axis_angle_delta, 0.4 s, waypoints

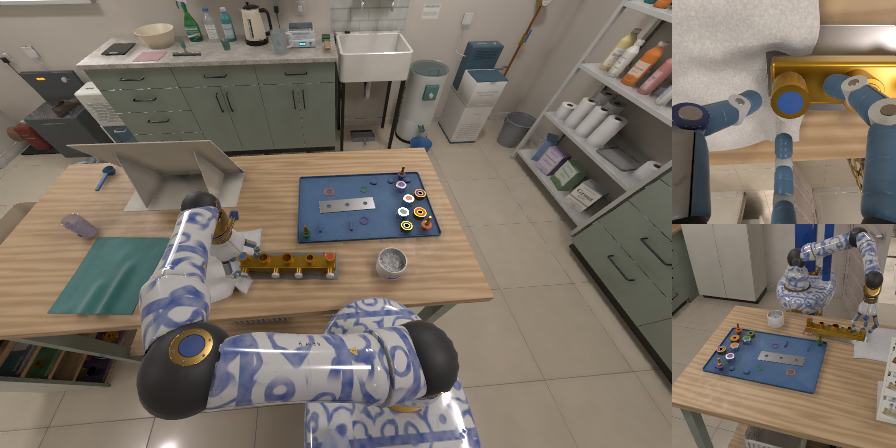R 358 407 942, 0 0 -100, -56 -83 0, 57, tips 0 -30 147, 44 20 149, -26 15 147. Base. Head -4 54. Camera 13 146 1587, 59 -4 -81, -7 -100 0

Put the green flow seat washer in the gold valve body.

position: 0.0 0.0 2.4; rotation: 0.04 -0.03 1.00 2.5; gripper: 4.5; thumb: 0.0 0.0 0.0; index: -1.7 -0.6 -0.2; middle: 0.0 0.0 0.0
base: 0.0 0.0 0.0
